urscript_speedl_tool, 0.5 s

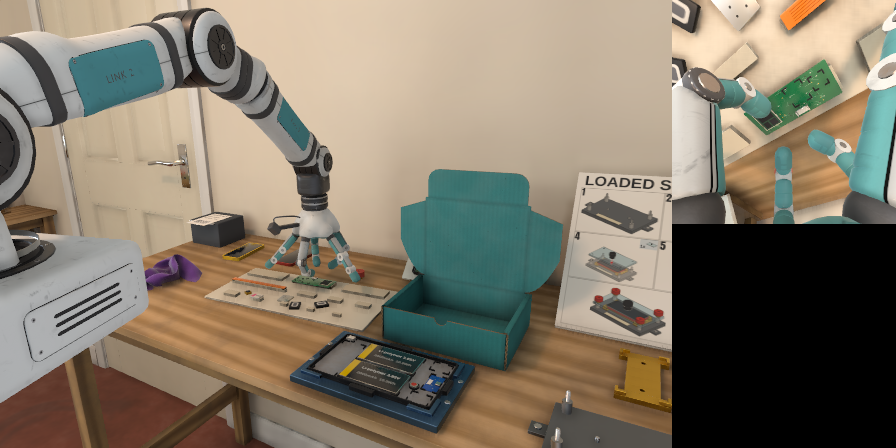R -56 403 1033, 0 100 0, 47 0 88, 48, tips 0 -32 133, 112 -36 130, 19 26 133, -19 25 133, -113 -37 129. Base. Camera 442, -1 27 96, 100 4 0

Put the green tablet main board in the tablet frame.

speedl(in_tool([0.020, -0.001, 0.045, 0.00, 0.00, 0.00]), a=5)
rq_move(178)
set_thumb([0.000, 0.000, 0.000])
set_index([0.000, 0.000, 0.000])
set_middle([0.000, 0.000, 0.000])
set_ring([0.000, 0.000, 0.000])
set_little([0.000, 0.000, 0.000])
set_base([0.000, 0.000, 0.000])
